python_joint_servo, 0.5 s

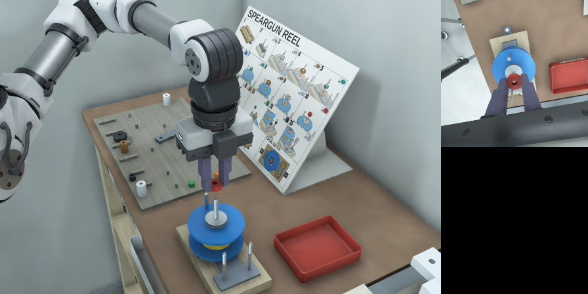R joints -37 110 73 127 64 91 9, 542 -185 1025, 0 0 -100, 98 -20 0, 22. Torso joints 614. Base. Camera 191 -638 1503, 51 64 -58, 78 -62 0
arm.servo_j([-0.649, 1.923, 1.275, 2.213, 1.118, 1.587, 0.153])
arm.gripper.move(0.022)
torso.move(0.614)
base.move(0.000, 0.000, 0.000)

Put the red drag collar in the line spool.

arm.servo_j([-0.626, 1.920, 1.298, 2.222, 1.136, 1.566, 0.137])
arm.gripper.move(0.000)
